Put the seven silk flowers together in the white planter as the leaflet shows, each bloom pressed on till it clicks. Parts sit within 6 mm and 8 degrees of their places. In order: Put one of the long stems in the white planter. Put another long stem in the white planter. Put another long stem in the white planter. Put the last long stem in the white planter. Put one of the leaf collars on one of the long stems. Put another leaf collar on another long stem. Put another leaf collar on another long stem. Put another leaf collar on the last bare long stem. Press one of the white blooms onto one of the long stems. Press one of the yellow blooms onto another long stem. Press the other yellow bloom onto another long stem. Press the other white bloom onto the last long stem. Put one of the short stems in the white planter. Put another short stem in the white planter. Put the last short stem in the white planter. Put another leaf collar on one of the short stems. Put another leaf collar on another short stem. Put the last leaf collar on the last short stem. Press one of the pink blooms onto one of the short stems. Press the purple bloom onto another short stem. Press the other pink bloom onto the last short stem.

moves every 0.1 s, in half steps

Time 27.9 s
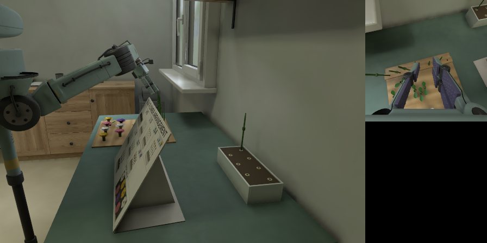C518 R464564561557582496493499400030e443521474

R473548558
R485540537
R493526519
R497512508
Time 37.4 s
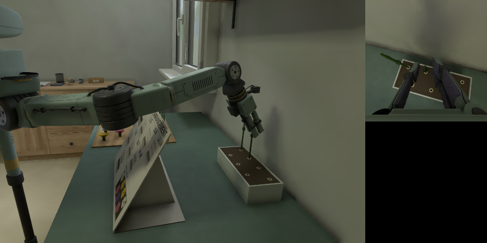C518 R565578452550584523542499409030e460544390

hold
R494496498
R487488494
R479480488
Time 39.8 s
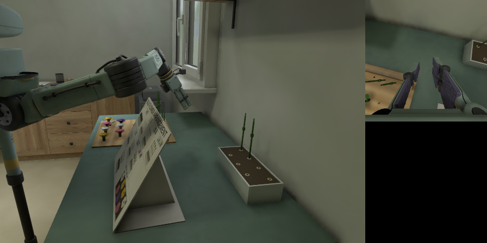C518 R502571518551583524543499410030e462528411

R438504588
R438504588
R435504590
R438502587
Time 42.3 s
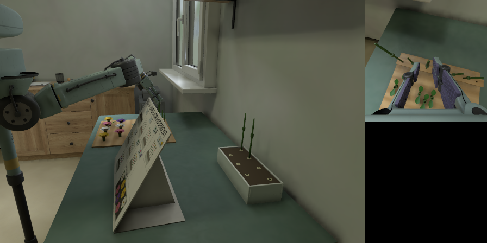C518 R465581580551582526545500410030e448533475

R518516508
hold
R504502501
hold
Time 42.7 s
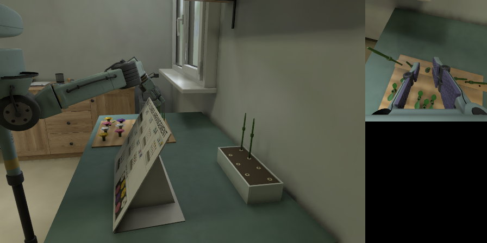C518 R468583581551582526545500411030e447534476

R500500500500500500470
hold
hold
hold
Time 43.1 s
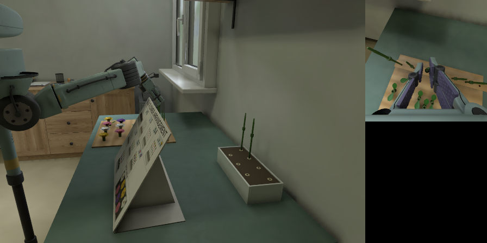C518 R468583581551582526545500411010e447534476

hold
hold
hold
hold
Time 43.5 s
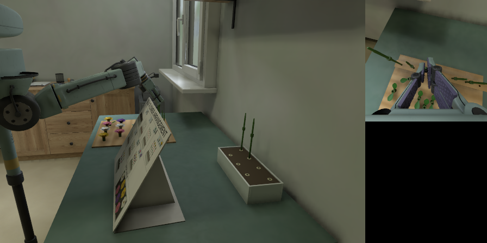C518 R468583581551582526545500411005e447534476

hold
hold
R500488500
R500474500
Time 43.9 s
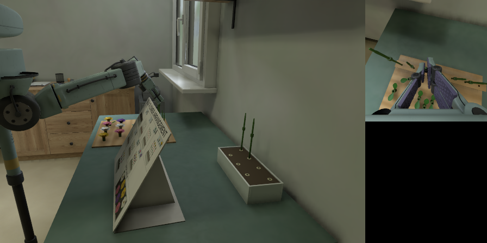C518 R468582581551582526545500411004e447534476

R498460499
R501454498
R503450497
R507454492
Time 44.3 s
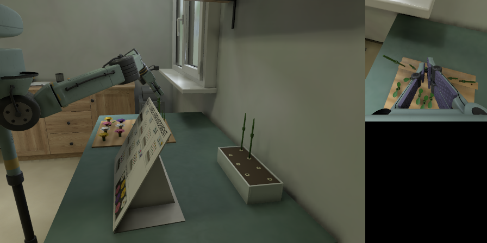C518 R468572581551582526545500411004e446530475

R519462475
R535478453
R553486432
R562486420
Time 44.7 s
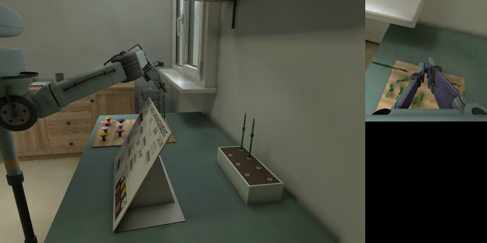C518 R477567569552582526545500411004e451526466

R566486415
R566486415e532500420
R566488413
R566488415499502504500
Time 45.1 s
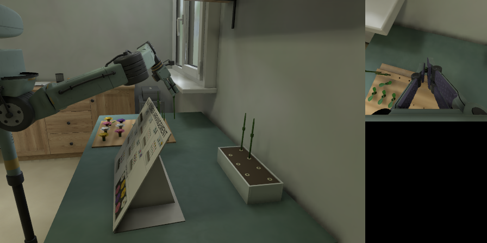C518 R492564551551582526545501411004e458526447

R566486413
R566486415
R566488413497500501500
R566486413
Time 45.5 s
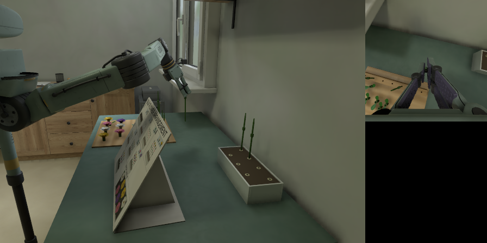C518 R506561532550583525544500410004e461525431

R566486413
R564488414499502502500
R560492407
R552498404
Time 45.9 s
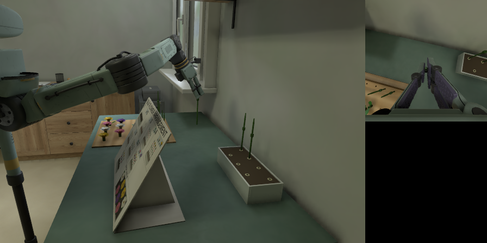C518 R520558512549583525544501410004e462526416

R541504400
R532510397497502501500
R528510395
R529510393
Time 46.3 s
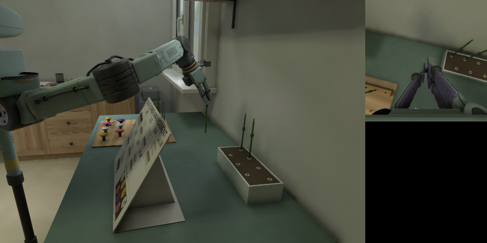C518 R527560490549584524543500410004e459529398

R530510396499500502500
R530510396
R528508395
R529510393e476526441
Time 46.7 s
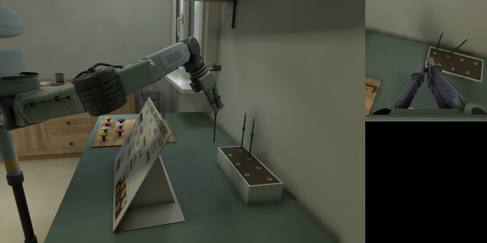C518 R534562467549584524543500410004e454533383

R529510393
R529512393499502502500
R526508405
R521506421
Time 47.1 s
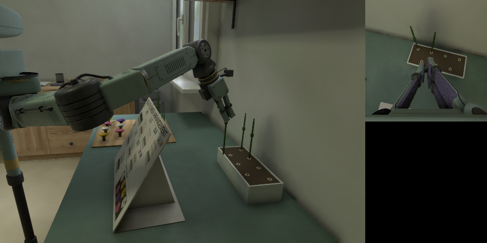C518 R540564445548584523542501409004e448538372

R515506444
R509504467
R505502485
R503500492
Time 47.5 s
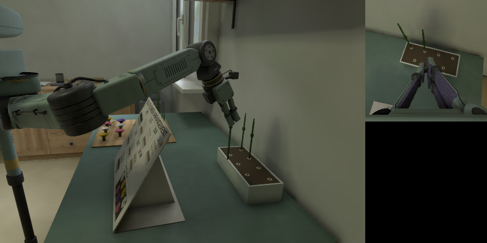C518 R542565439548584523542500409004e446539369

hold
hold
hold
R509502499
R523502495500498500500
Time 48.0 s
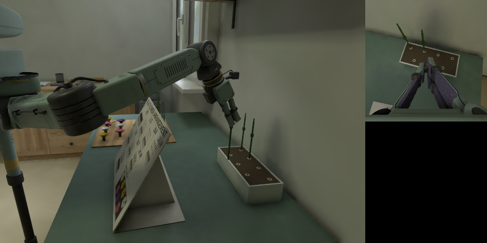C518 R543565439548585523542500409004e447539369

R545504492501498498500
R563504488
R577506485
R584506483
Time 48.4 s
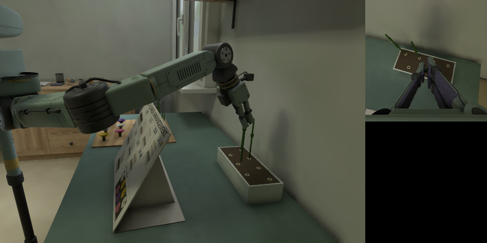C518 R553566437548584524543501410004e452540377

R570506486
R552506491
R532508494
R516512497
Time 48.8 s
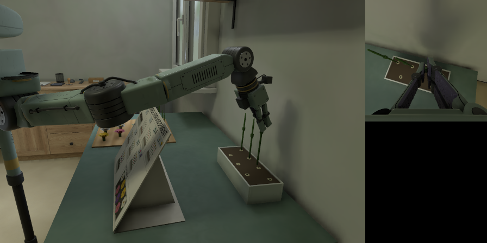C518 R567567434548584524543501410004e457541386

R505514498
R502516501501500498500
R500518500
R500520500
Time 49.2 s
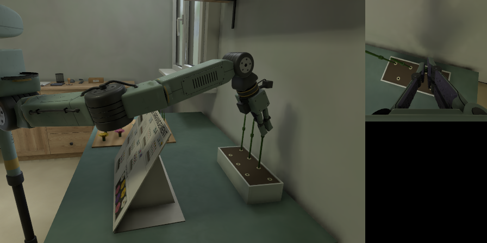C518 R568570434549584524543500410004e457543385

R500524500
R500528500
R500526500
R500522500
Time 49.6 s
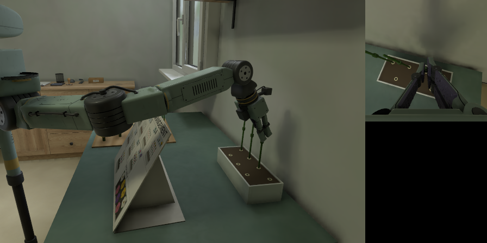C518 R568576434549584524543500410004e457545384

R500512500
hold
hold
R500504500499500502524
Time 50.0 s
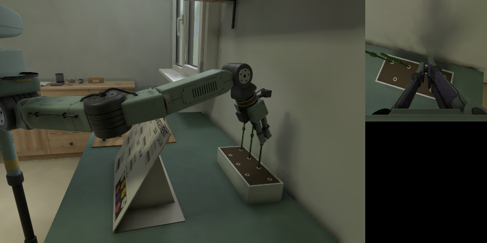C518 R568578434550584524543500410004e457546384

hold
hold
hold
hold
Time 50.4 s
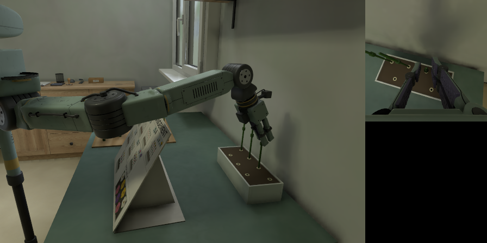C518 R568578434549584524543500410029e457546384

hold
R496494499
R487488494
R478480490
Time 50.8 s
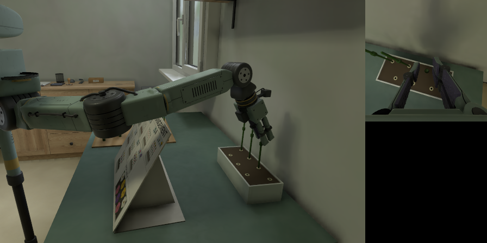C518 R567577433549584523543500410030e457546383

R471472486
R465466486
R458464486500500500500
R455470501
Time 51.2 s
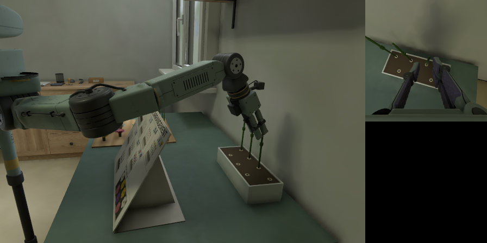C518 R560570430549584523543500410030e452543375

R459484526
R459496556500498500500
R455502575500496500500
R448502588500494500500
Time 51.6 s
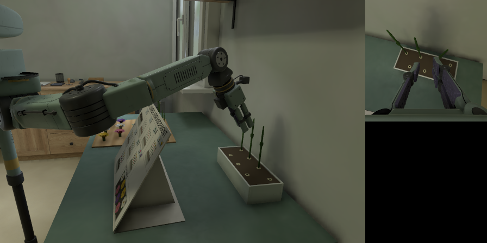C518 R550568440550583524544500410030e450541373

R446502595499494502500e509496516
R448504594501492503500e516502522
R448504594502490501500
R447504592500490500500
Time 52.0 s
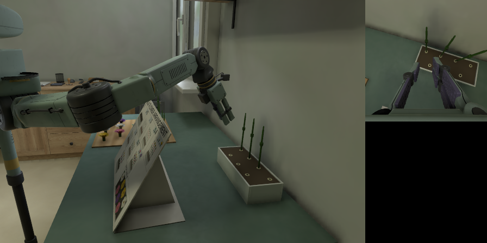C518 R538569461548583527549500413030e452540377

R443502597500490500500
R446504594500488500500
R446504595500486500500
R446502595502486501500
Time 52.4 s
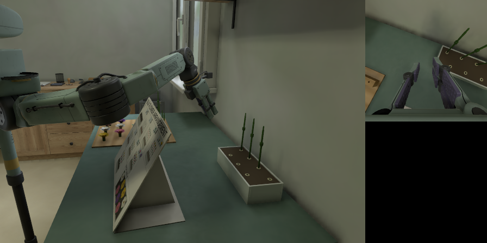C518 R526570481546583531556499417030e456538385

R446502595503488499500
R446504594501486498500
R444504593500486500500
R444504595502486501500
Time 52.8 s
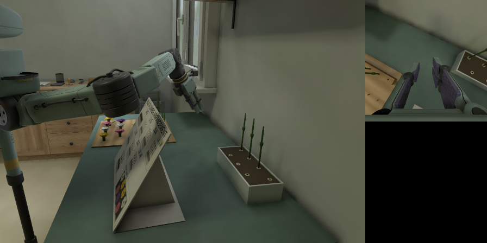C518 R513570502543583536564499423030e460536395

R446502594502486501500
R446502595501486498500
R446502594501486498500
R446502595502486501500
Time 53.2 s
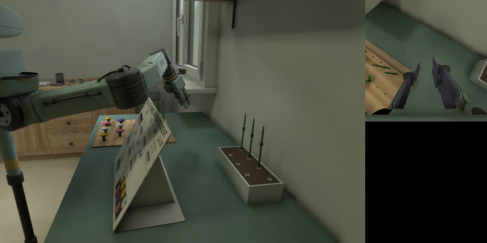C518 R501571522540583540572499430030e463535409

R446504594502486501500
R444504595503488499500
R444502595501488498500
R446502594500488500500
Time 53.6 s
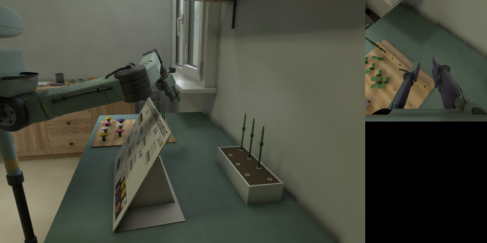C518 R489571543536582544578500437030e464534426

R446502595502490501500
R446502594503492499500
R444502593501492498500
R444502593501494498500
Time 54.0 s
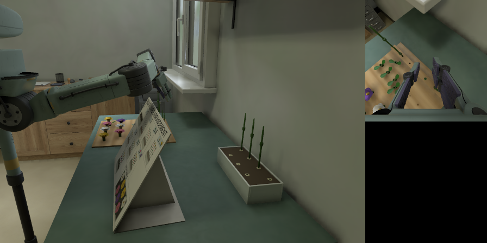C518 R479572561533582547582500442030e462534445

R444502595502496501500
R446502594502496501500
R446504595
R451504587
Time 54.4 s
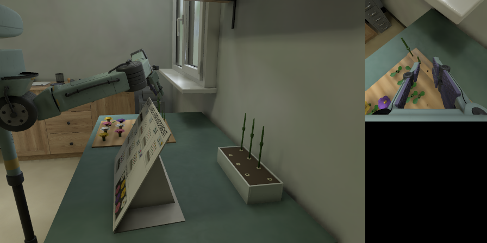C518 R465573584531582548584500445030e454534465

R455502575
R464500560
R478500539
R491500520
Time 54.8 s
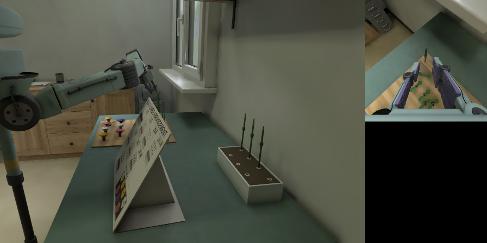C518 R457573597531582548584500445030e446535478

R497500509
hold
hold
hold
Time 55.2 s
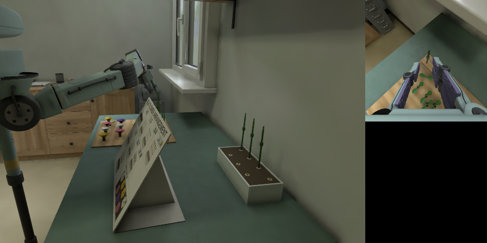C518 R456573598531582548584500445030e445535479

hold
R506508506
R512518515
R517528523
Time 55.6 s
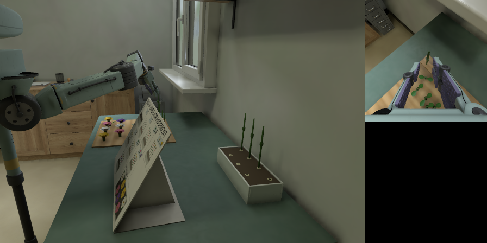C518 R457575600531582548584500445030e444536481

R522530529
R520528528
R517524525
R514520522
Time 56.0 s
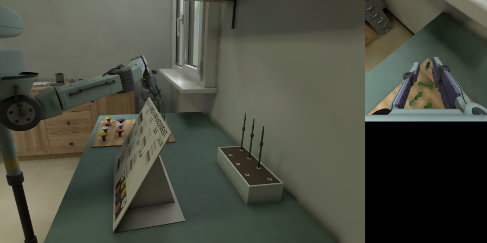C518 R462582606531582548584500445030e440541486

R511516517
R507508509
hold
R500500500
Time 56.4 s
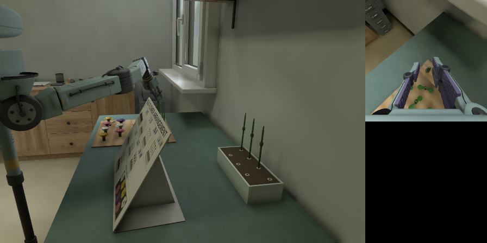C518 R463583608531582548584500445030e438542489

R500500500501500498470
hold
hold
hold
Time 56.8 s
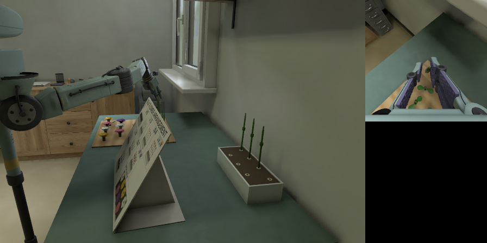C518 R463583608532582548584500445015e438542488

hold
hold
hold
hold
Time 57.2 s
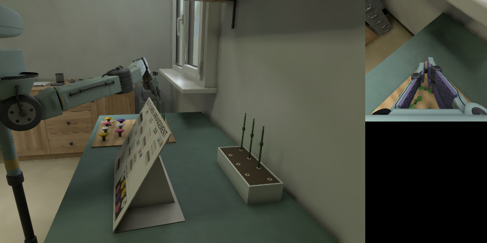C518 R463583608532582548584499445005e438542488

hold
hold
hold
hold
R500488500
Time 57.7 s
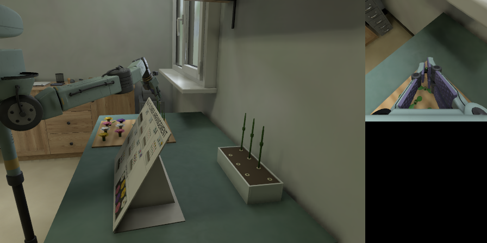C518 R463583608532582548584499445004e438542488

R500474500
R500460500
R500454500
R503448497
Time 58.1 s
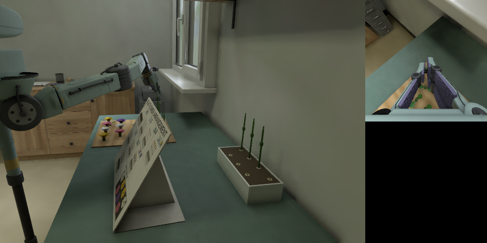C518 R463576608532582548584500445004e437539489

R509450493
R527462478
R545476461500502500500
R566482445499504502500
